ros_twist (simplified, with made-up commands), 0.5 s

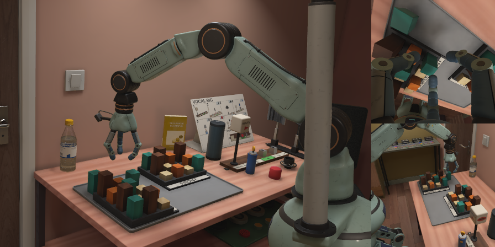R 589 95 133, 0 -1 -100, -14 -99 1, 51, tips 0 -33 146, 29 16 146, -29 16 146. Base. Camera -327 1061 646, 55 -79 -28, -80 -59 11

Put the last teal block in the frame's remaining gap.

twist: {linear: {x: 0.063, y: 0.146, z: -0.045}, angular: {x: 0.00, y: 0.01, z: 0.04}}
gripper: {position: 0.051}
thumb: {thumb_x: 0.000, thumb_y: 0.000, thumb_z: 0.000}
index: {index_x: 0.000, index_y: 0.000, index_z: 0.000}
middle: {middle_x: 0.000, middle_y: 0.000, middle_z: 0.000}
cmd_vel: {linear: {x: 0.000, y: 0.000}, angular: {z: 0.000}}
